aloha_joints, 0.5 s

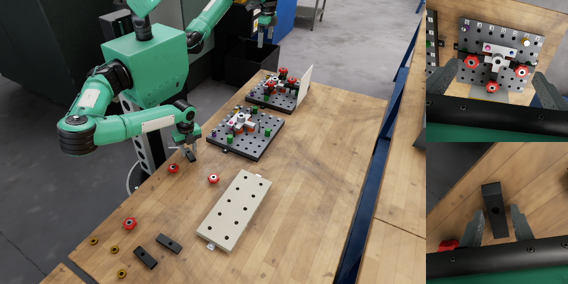R joints 102 42 -110 128 -90 75 -72, 430 -152 22, 0 0 -100, 39 92 0, 39. L joints 12 114 10 117 122 -97 39, 387 453 286, 0 -1 -100, -18 98 0, 110. Torso joints 568. Base. Camera 1070 -683 824, -50 54 -67, 75 66 -4
[0.209, 1.994, 0.168, 2.042, 2.126, -1.702, 0.681, 1.00, 1.783, 0.741, -1.923, 2.241, -1.578, 1.312, -1.264, 0.35, 0.568, 0.000, 0.000, 0.000]

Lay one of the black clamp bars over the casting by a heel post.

[0.210, 1.994, 0.168, 2.042, 2.126, -1.702, 0.681, 1.00, 1.769, 0.738, -1.931, 2.238, -1.596, 1.305, -1.263, 0.35, 0.568, 0.000, 0.000, 0.000]
